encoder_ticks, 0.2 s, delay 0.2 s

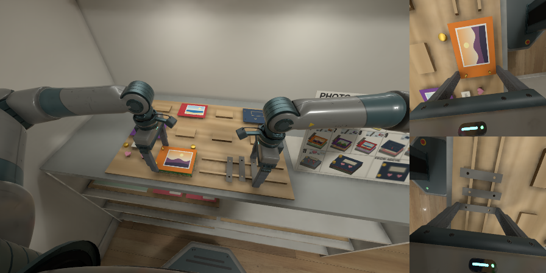R joints 93 36 -99 130 -93 83 4, 451 -128 32, 1 0 -100, 100 0 1, 109. L joints 84 53 -85 132 88 -92 -11, 451 236 45, 0 -1 -100, -100 0 0, 109. Torso joints 603. Base. Head 9 47. Camera 134 13 528, 67 10 -73, 15 -99 0
3112,2453,921,3524,993,2993,2092,109,3005,2651,1078,3553,3044,1002,1922,109,603,0,0,2048,2146,2582

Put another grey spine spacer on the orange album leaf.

3110,2457,922,3524,992,2991,2090,101,2999,2651,1076,3553,3035,1007,1923,100,603,0,0,2048,2146,2582
